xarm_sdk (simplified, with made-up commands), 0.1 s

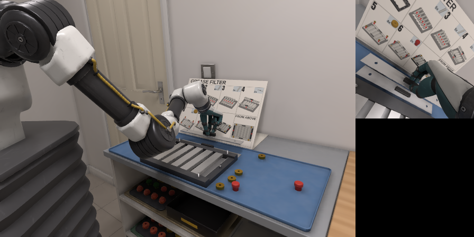R 522 -473 924, 0 0 -100, 86 -52 0, 7, tips 15 36 124, 24 58 125, 6 58 125, -10 41 58, -21 41 53. Base. Camera -397 -511 1284, 94 17 -30, 16 -98 -7
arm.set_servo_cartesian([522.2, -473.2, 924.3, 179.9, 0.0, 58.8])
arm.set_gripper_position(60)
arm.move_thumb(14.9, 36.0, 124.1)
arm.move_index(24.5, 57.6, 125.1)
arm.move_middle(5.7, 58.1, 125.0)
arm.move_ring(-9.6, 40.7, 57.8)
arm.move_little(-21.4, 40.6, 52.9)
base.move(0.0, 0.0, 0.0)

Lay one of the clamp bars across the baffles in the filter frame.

arm.set_servo_cartesian([484.7, -450.7, 930.5, 180.1, -0.1, 58.9])
arm.set_gripper_position(0)
arm.move_thumb(17.0, 53.1, 117.8)
arm.move_index(22.5, 48.5, 121.6)
arm.move_middle(5.4, 50.1, 121.4)
arm.move_ring(-10.1, 41.5, 56.6)
arm.move_little(-21.3, 41.3, 51.5)
